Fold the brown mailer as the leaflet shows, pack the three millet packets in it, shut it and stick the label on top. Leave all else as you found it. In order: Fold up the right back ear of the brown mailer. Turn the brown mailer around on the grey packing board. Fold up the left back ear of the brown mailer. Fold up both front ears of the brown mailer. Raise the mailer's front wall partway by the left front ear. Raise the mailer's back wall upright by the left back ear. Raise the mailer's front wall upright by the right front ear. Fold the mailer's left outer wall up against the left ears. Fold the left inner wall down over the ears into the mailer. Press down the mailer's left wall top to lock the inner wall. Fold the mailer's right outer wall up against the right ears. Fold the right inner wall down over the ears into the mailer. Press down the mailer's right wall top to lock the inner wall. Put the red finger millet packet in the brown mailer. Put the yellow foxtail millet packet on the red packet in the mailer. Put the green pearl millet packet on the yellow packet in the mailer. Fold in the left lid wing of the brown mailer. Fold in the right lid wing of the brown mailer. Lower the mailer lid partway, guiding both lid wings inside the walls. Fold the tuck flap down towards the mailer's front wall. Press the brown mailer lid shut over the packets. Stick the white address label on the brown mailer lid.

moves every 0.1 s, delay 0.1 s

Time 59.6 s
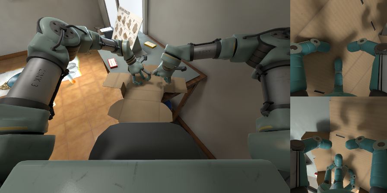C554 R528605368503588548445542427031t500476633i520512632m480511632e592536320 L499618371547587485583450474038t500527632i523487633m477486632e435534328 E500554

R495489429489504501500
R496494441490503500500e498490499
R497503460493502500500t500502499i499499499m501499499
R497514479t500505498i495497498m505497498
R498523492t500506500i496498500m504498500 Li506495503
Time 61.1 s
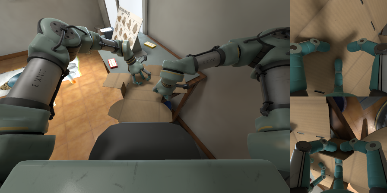C554 R525610339504594534442530425008t500488633i510506633m489506632e591537321 L499618371547587485583450473039t500527632i524486633m477486633e435535328 E500554

Rt500505500i496497500m499500500
Rt500506500i500500499
Rt500504497i495497496m506496496
Rt500506494i490495492m512493492
Rt500509491i486492488m516491488
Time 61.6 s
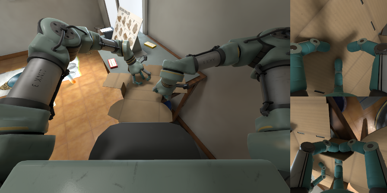C554 R525610339504594534442530425003t500493634i508505633m489506633e591537321 L499618371547587485582450473039t500527632i524486633m476486633e435535328 E500554

R499498502499500500500
R499495506496500500500t500509492
R500492511494500501500
R501490516492500501500
R501490519490500501500
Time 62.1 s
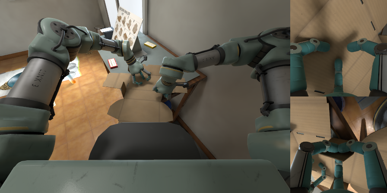C554 R526610341504595530441527424001t500493632i506503631m490506632e591537321 L499618372548587485582450473039t500527632i524486633m477486633e435535328 E500554

R501490520489500501500
R501491522489500502500m515490488 Li503495502
R500493524488500502500 Lm496495503
R500496525488500502500 Li500495502
R500499526488500502500i488494490 Li498496502m495496503
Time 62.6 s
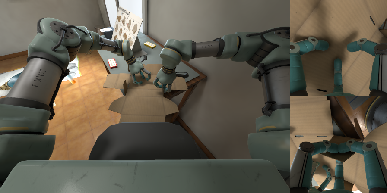C554 R527607348502599514441512420001t500494631i506502631m491508633e591536320 L499618372548587486582450473041t500527632i528485633m478485632e435535328 E500554

R501503525488500502500t500508494 Li497496502
R502508525488500502500m513487487 Li496497501
R502512522488500502500 Li495497501m494497503
R502516519489500501500 Li495497501
R502518515490499501500m511485489
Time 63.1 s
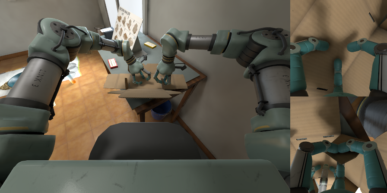C554 R527608358499600496440496420001t500493631i506502631m493510632e586538323 L499618372548587486582450472040t500527632i526486634m478486633e435535328 E500554

R502518511491499501500 Li497496501
R502515507493500501500m510485489
R502511502495500500500 Li498496501
hold
R501506497 Li499496500m494496503
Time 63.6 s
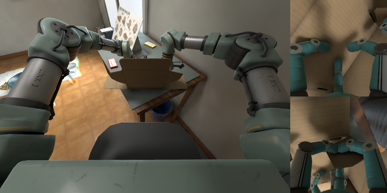C554 R528612363497599484441485421001t500493631i506501631m492508632e580542325 L499618372548587485582450473038t500527632i523486633m477486633e436535328 E500554

hold
hold
R502505501496500499500 Li500497501
R503504504493500500500
R503505506490500500500
R503506506489500500500m510485490
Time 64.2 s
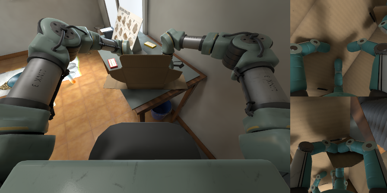C554 R528613364498598480441482421001t500493631i506501631m492508632e578542326 L498618372547587485582450473038t500527632i523486632m477486632e436535328 E500554

R503507505489500500500 Li501497501
R503508505489500500500 Li501498501
R503509505489500500500m511485489
R503508504490500500500
R502506502493500500500m511486489 Lm493497504
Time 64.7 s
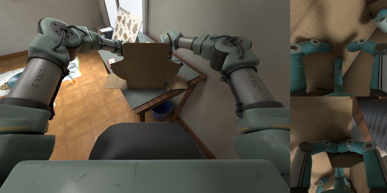C554 R529615366497593463441469426001t500493631i506502631m492507632e568546328 L498618372547587485582450473038t500527632i523486632m477486632e436535328 E500554

hold
hold
hold
hold
L501491499499498500500t500505500i505496501m489493503
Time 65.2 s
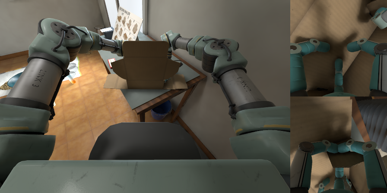C554 R529615366496590458441464428001t500493631i506502631m491508632e563548330 L498618372547587485582450473039t500527632i524486632m476487633e436535328 E500554

L501477502498494500500i506495501m488493503e493495498
L499461508495483501500i505497501m490493502e487489496
L494453513492472502500t500501500i501501500m501500499e482486494
R501506499 L491454515489463502500i499502499m506503497e484483494
L489459515487459502500e487483494
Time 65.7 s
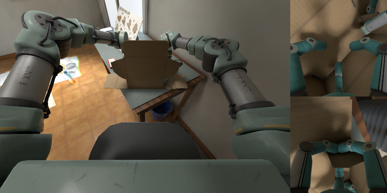C554 R529615366496591458441464428001t500493631i506502631m491508632e563547329 L498606375549587490587451495053t500532633i529483633m467481635e432531327 E500554

L489464514486458503500e491484494
R502507498 L488467514486457503500t500500501m502501500e494484495
L489469514486457503500m501501500e498484495
L489470514486458503500e501485495
L490475512488465502500t500500499e503489497
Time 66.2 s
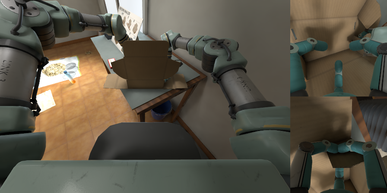C554 R529615367496591458441464428001t500493631i506502631m491508632e563548329 L493592382547588503572459556048t500532633i528484632m472484633e427522323 E500554

R502508498 L493481509491474502500e504493498
Rm511484489 L496489505495485501500
hold
hold
hold
